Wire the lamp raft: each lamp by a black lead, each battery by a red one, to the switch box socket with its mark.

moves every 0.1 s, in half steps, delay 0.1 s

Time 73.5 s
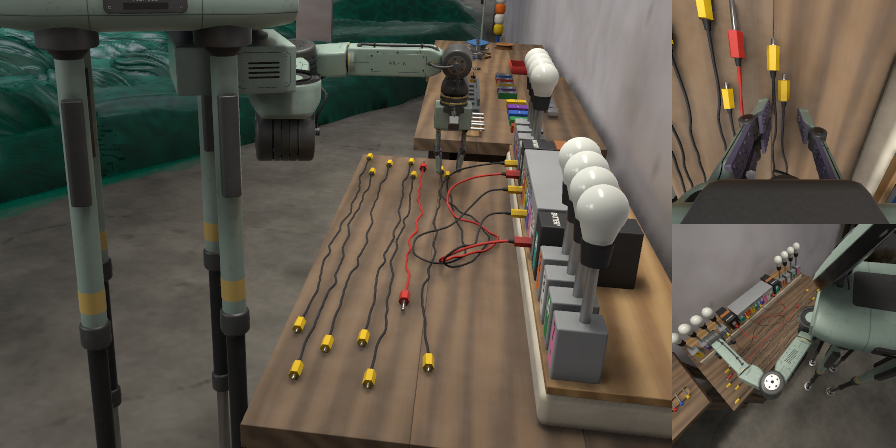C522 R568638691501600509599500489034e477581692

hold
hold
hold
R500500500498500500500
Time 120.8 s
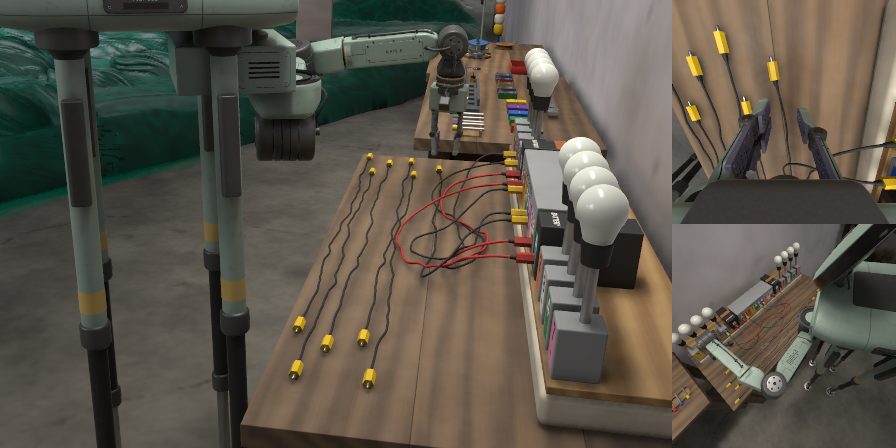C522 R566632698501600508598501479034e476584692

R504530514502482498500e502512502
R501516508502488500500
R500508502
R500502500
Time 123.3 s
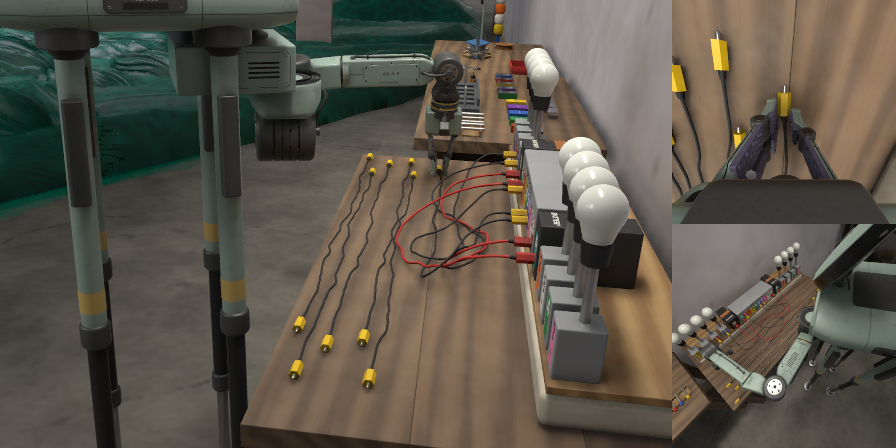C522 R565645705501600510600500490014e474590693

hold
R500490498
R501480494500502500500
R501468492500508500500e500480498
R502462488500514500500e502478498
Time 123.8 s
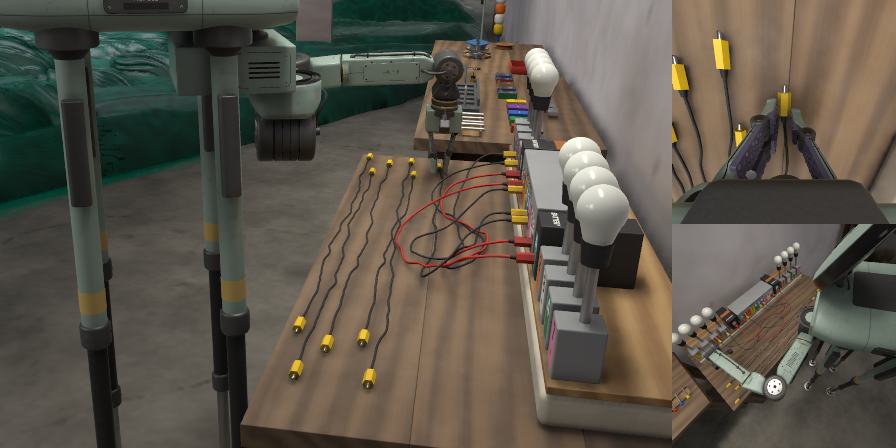C522 R565642704501600510599500489014e474588693

R507462489500522500500e504480497
R511466490500530500500e502486498
R511470490500534500500e508492499
R511472490500536500500e508492499
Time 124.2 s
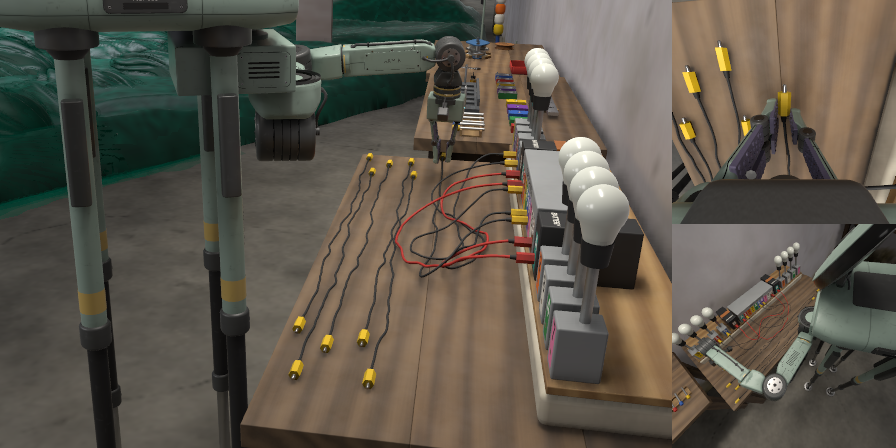C522 R566634702503600509596500471014e475584693

R511472492500538500500e508492499
R511472492500536500500e508492499
R511472492500536500500e508492499
R511472492500536500500e504488497
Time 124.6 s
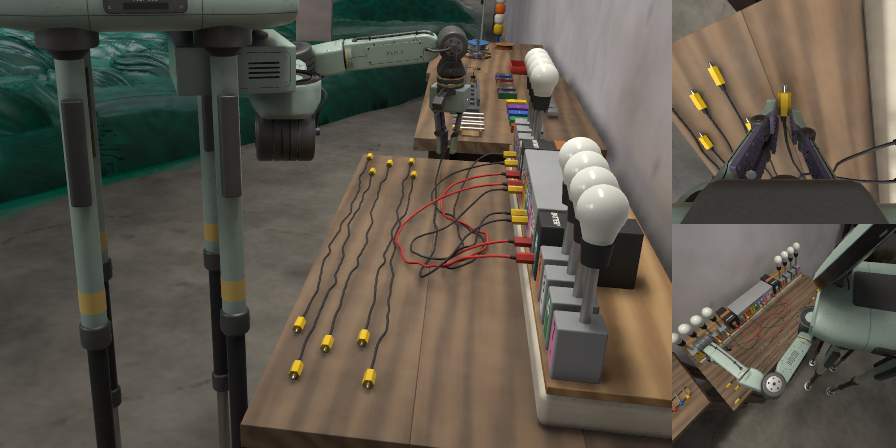C522 R569628700505600508584500446014e477583692

R511472492500536500500
R511472492500536500500
R511474492500536500500
R513478492500536498500
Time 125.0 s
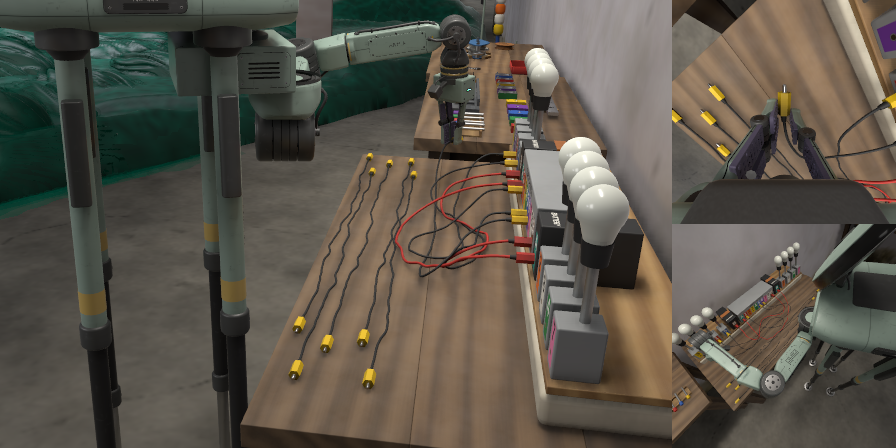C522 R571622698507600507567500425014e479581692

R520486495500536498500
R524496497502536500500e520500499
R528504498502536500500e522500499
R530506500500536500500
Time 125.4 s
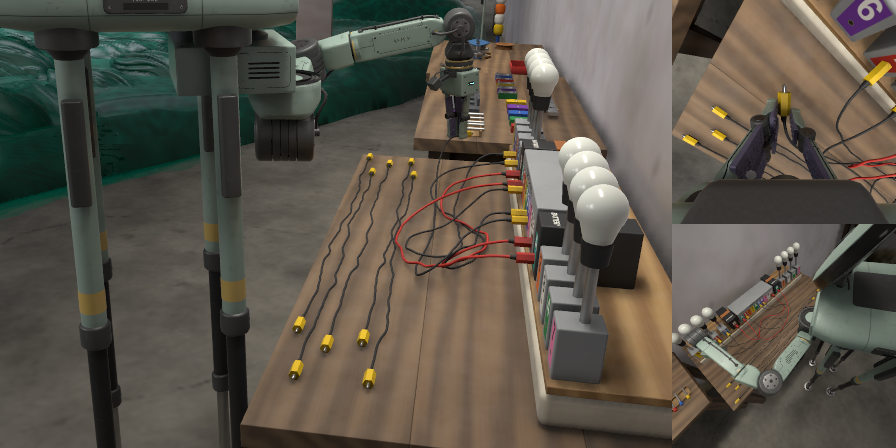C522 R576620697509599505544500410014e483581692

R530508500500536500500
R530508500500536498500
R530508500502536498500
R530508500502536498500
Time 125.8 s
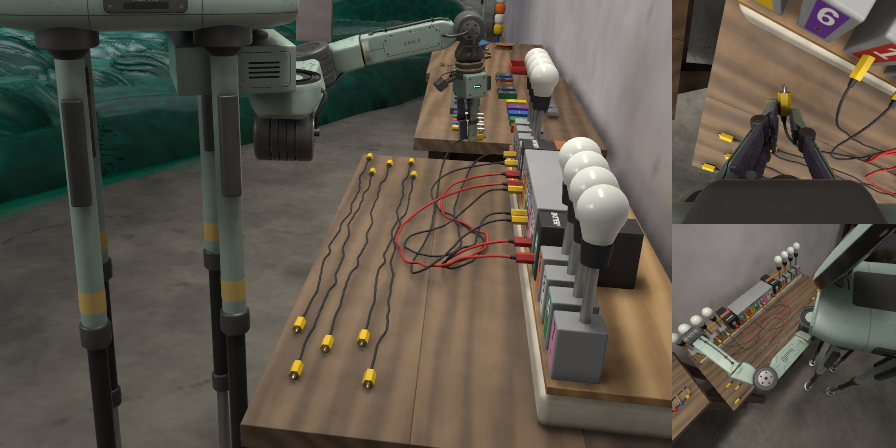C522 R582621697511599502519500402014e489584692

R530508498500536500500e530502496
R530508500500534500500
R528510498500528500500
R524512499500520498500
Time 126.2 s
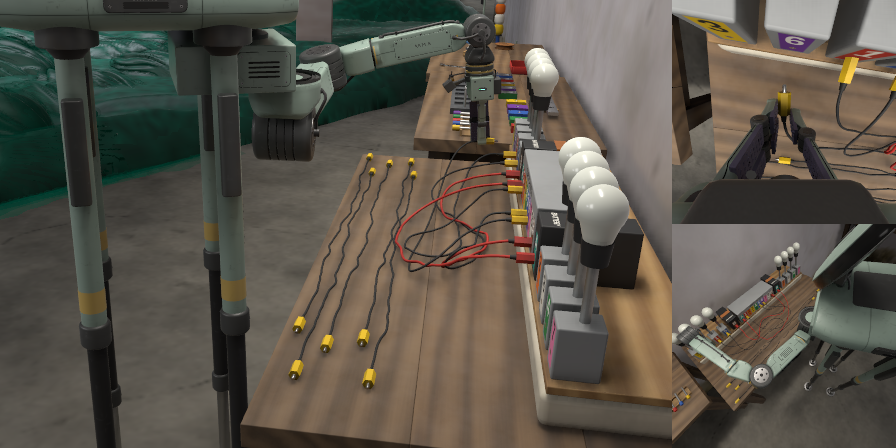C522 R589623697511599499493500400014e495585691

R518510498
R510506499502502500500
R504504499
R502502500500500500500
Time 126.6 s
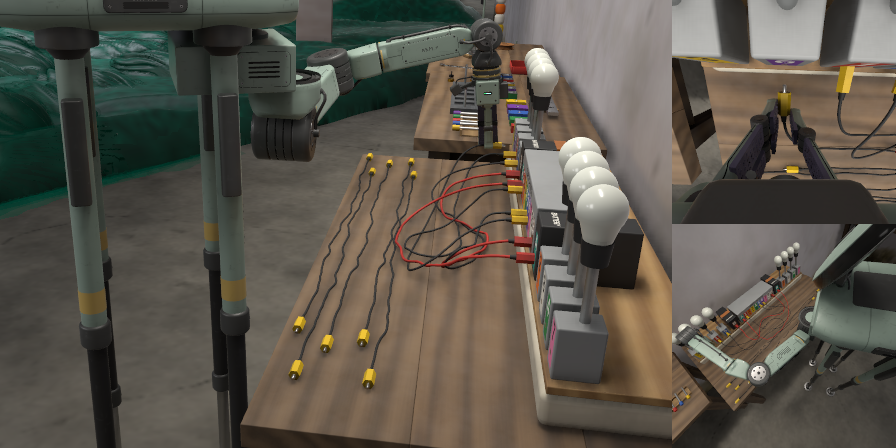C522 R592625697511599499486500401014e497586690

R500500500
hold
hold
R508500499
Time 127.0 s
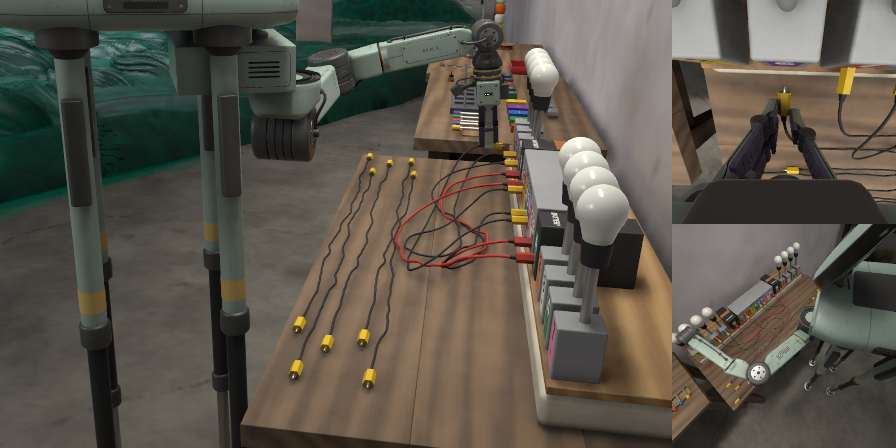C522 R592625697511599499486500401014e497586690

R518500498500502500500
R522500497
R518500498
R518500498
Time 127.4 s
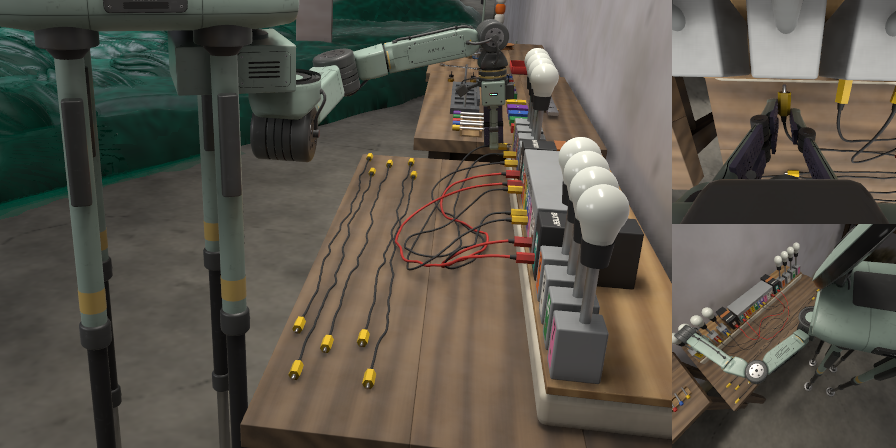C522 R596625696511599498485500401014e501586689

R518500498
R518500496
R521498493
R525500493
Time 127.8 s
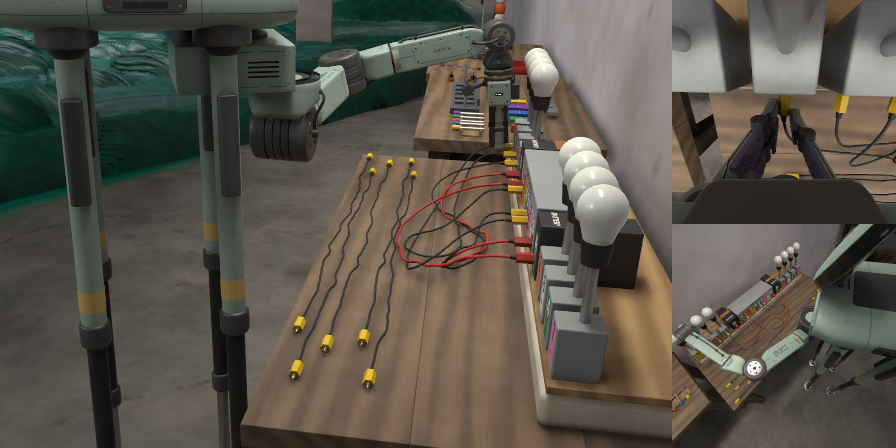C522 R598625696510599499486500401014e505586688

R527502490e519496493
R521502491e514494496
R519502493
hold
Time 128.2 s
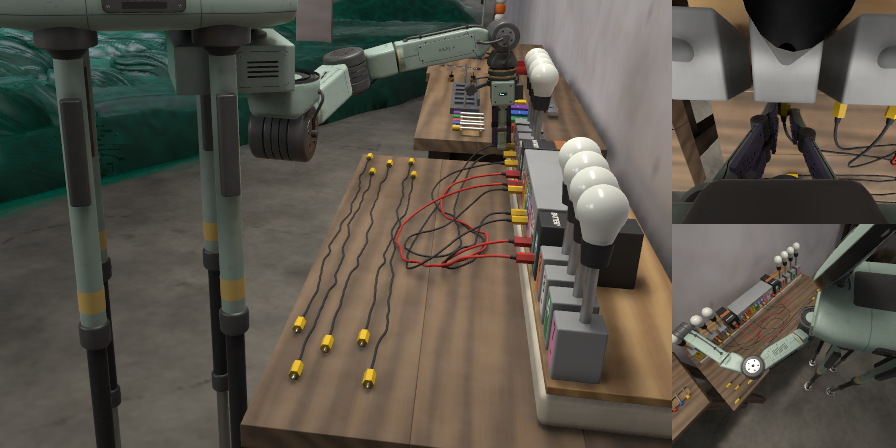C522 R599625696509600499486500401014e507585688

hold
R508502497
R498502500
R496502501
hold
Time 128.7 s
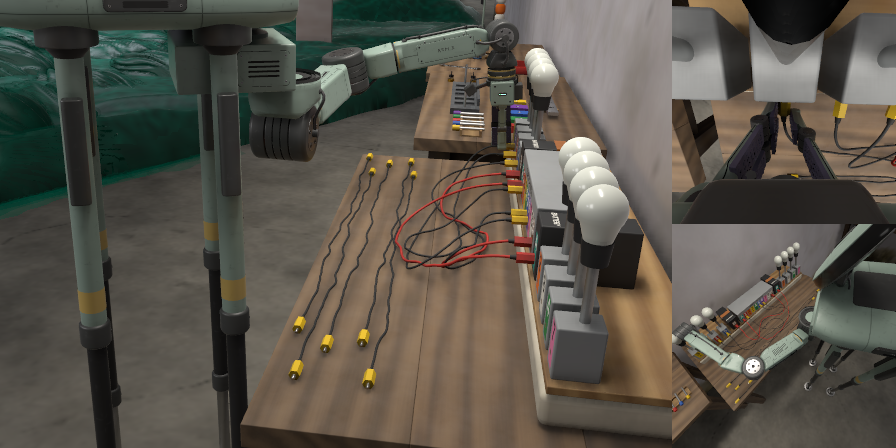C522 R599625696511599499486501401014e505585688

hold
R500500498498502500510
R500500498500502500507
hold
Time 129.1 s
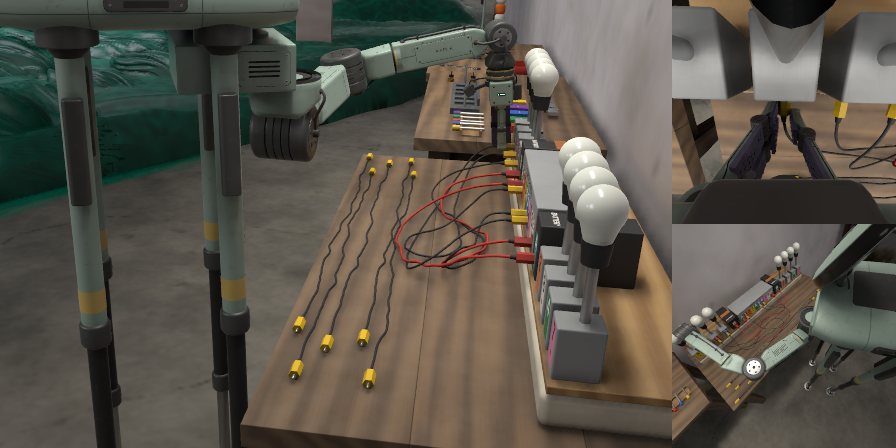C522 R599625696511599498485500401015e505585688

R498500500500500500500
hold
hold
hold
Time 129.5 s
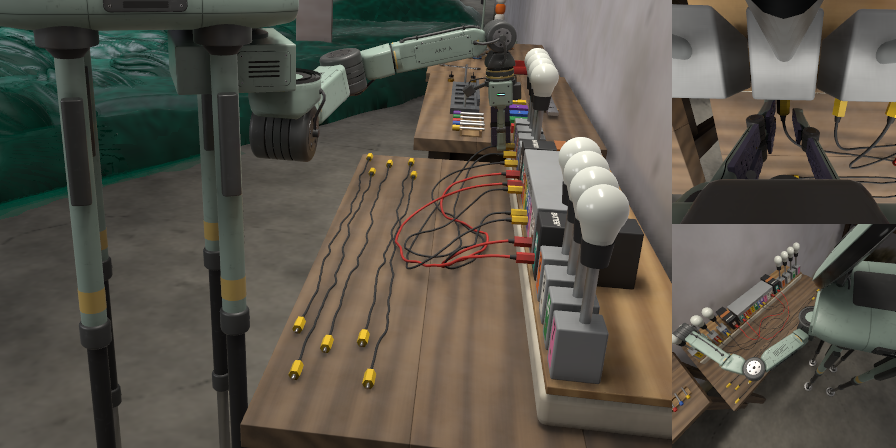C522 R599625696511599499485500401021e504585688

R500488500
R498474500
R492456501500496500500
R482448500500492500500e490468497
R466454501500484502500
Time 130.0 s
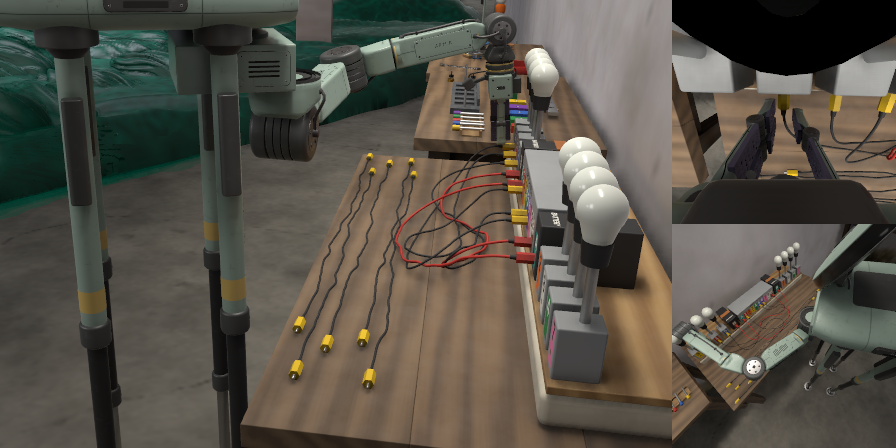C522 R598618696511599499487500401021e503581688

R450468501500474502513
R440482502498468502500
R436490501499466504500e441490510
R435496497499462504500e441490508
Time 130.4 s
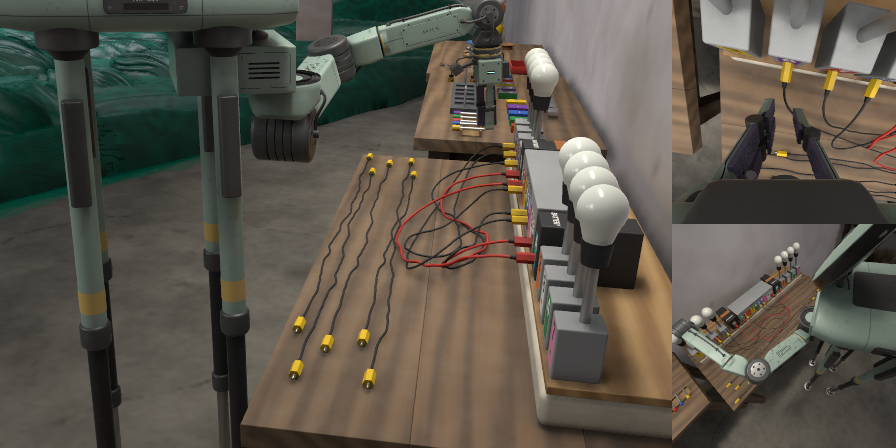C522 R587612696510599501507500400029e493578690

R439502494499462504500e446496507
R445512493499464504500e448498505
R446518491498462502500e450502505
R448518489498462502500e450502503
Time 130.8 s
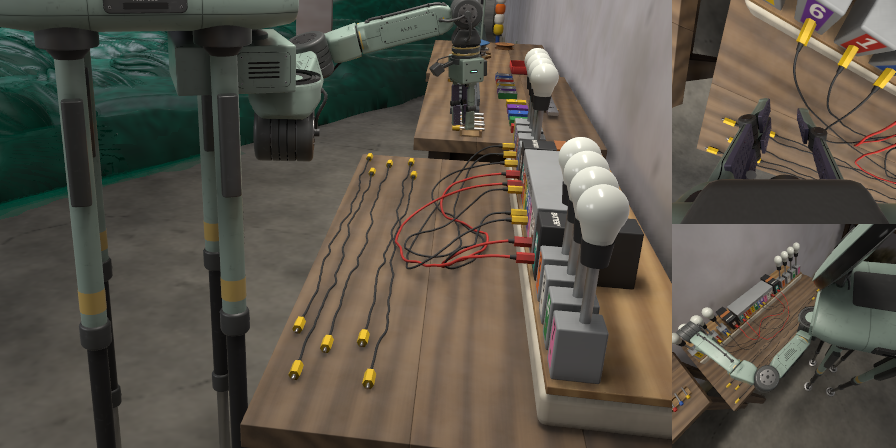C522 R574614695507600503534500406034e481578691

R448518489499464504500
R448522489499464504500
R452524490496464503500
R456530492496462503500
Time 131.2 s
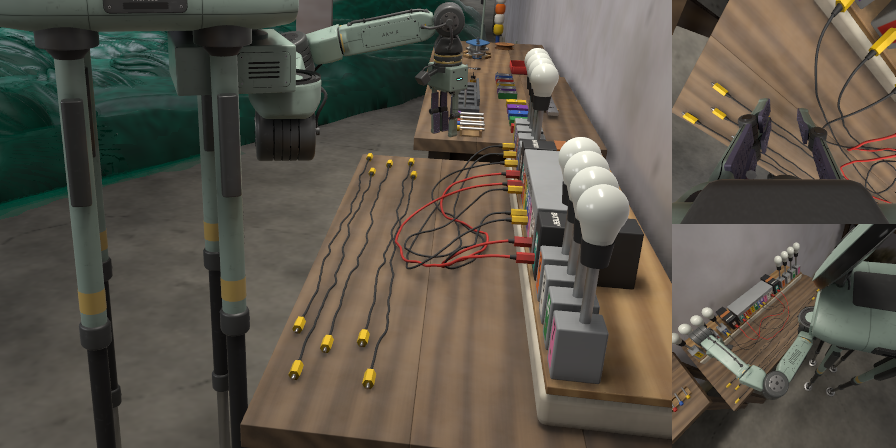C522 R563618692505600504558500419034e471579691

R460534491496464503500
R462540491498464502500
R465540493498464502500e467506496
R467542494496462503500
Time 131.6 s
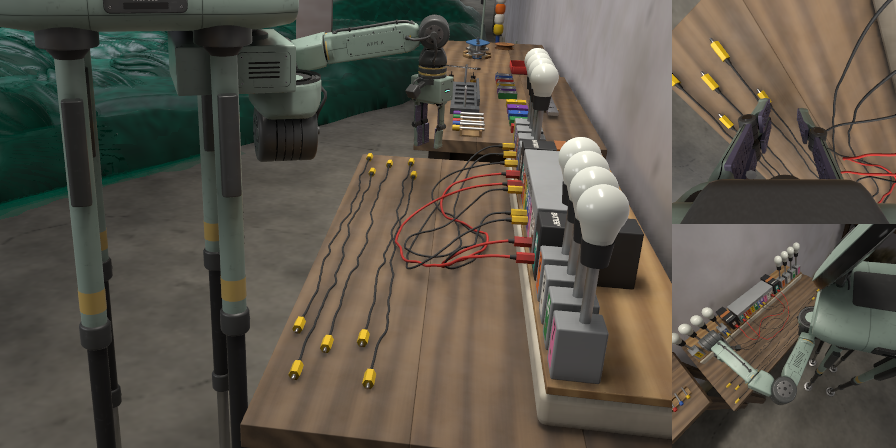C522 R554626690503600503578500438034e463582691

R469540494496462503500
R475538497496462503500
R484530502498464502500
R493526505498466500500
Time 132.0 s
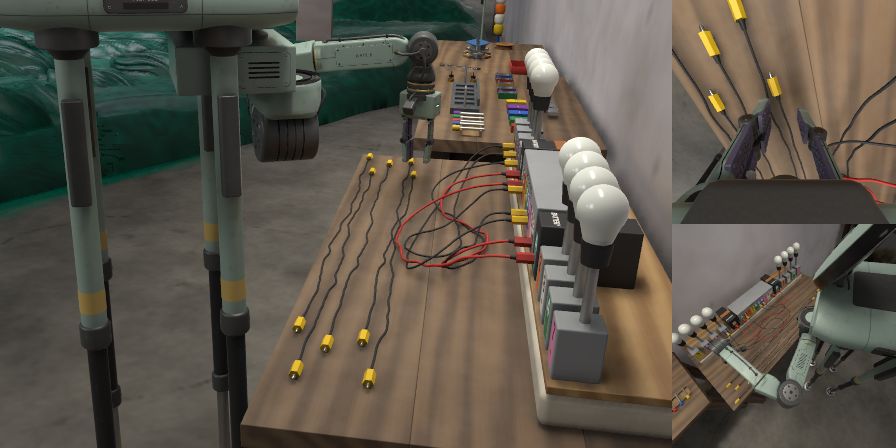C522 R548634690500600501593500462034e458585691

R499524506498468500500e498504500
R501516506498476500500e500498500
R501508504498484500500
R500504500500492500500
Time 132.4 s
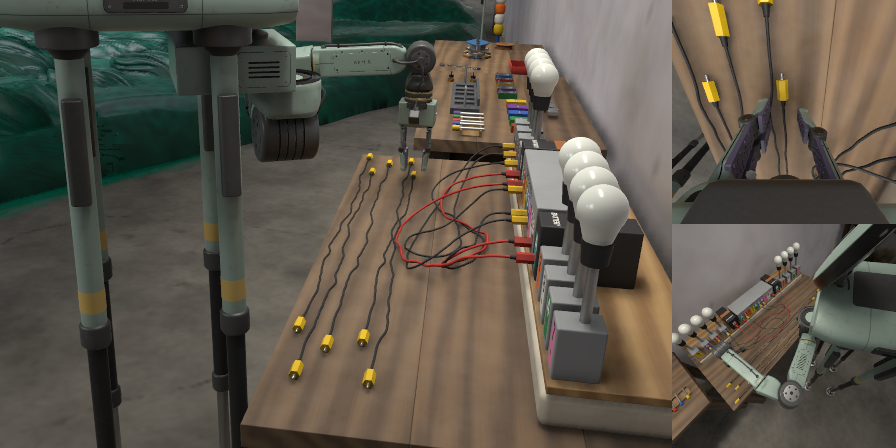C522 R548638691500600500598500482034e458585691

hold
R500500500500500500500
hold
R500500500500500500488
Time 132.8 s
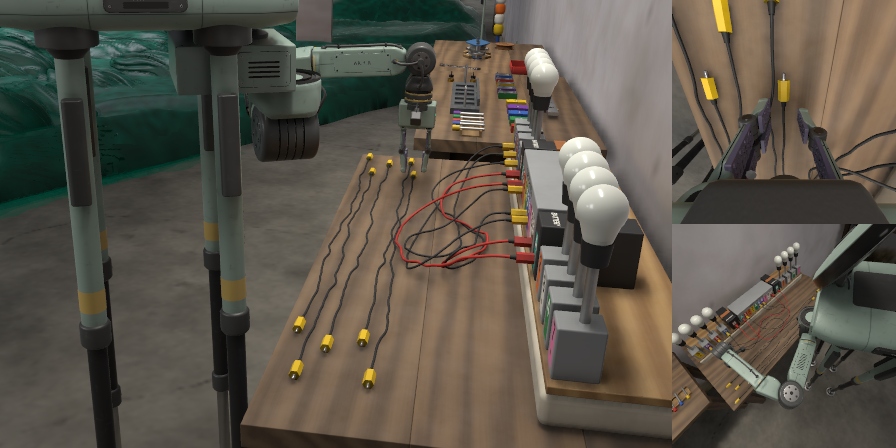C522 R548639691500600500599500485034e458585691

hold
hold
hold
hold
